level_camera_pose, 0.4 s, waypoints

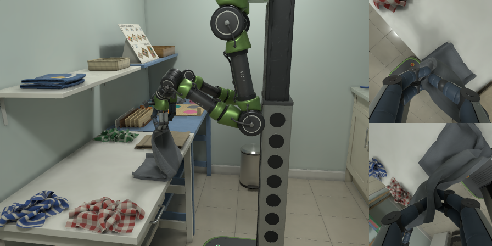R -110 396 1454, -25 90 -36, 74 42 53, 0, tips 0 -5 141, 12 12 146, -12 11 145. L -125 400 1317, -15 99 3, -55 -11 83, 0, tips 0 5 141, 12 -9 145, -12 -5 143. Base. Camera 1451, -1 28 96, 100 3 0
R473599613475590464574542553000t500500500i500500500m500500500 L469600579485599503445489583000t500500500i500500500m500500500 B500500500

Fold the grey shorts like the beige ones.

R465606616483592465576535555000t500516491i500483492m500484493 L459606582485599503444489582000t500485492i500517492m500511495
